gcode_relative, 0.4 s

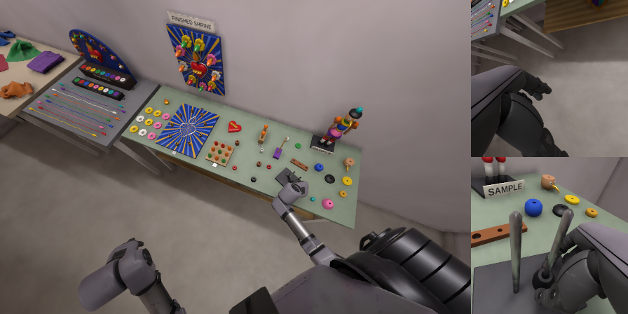R 256 -419 30, 35 -12 -93, -43 -90 -5, 15, tips 15 25 124, 22 66 125, 5 45 63, -12 43 56, -28 40 51. L 276 329 225, -34 28 -90, -93 1 36, 96, tips 15 12 123, 26 -105 124, 5 -106 125, -16 -106 122, -40 -102 103. Base. Head -28 66. Camera 213 -28 887, 36 -19 -91, -47 -88 0

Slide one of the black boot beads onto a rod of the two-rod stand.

T1 G91 G1 X-0.3 Y-0.8 Z-2.5 A0.0 B0.0 C-0.5 S15.3
T1 M100 (thumb) -1.8 -5.1 1.0
T1 M100 (index) 1.0 6.1 0.4
T1 M100 (middle) 0.0 0.0 1.2
T1 M100 (ring) -0.1 -0.7 -0.4
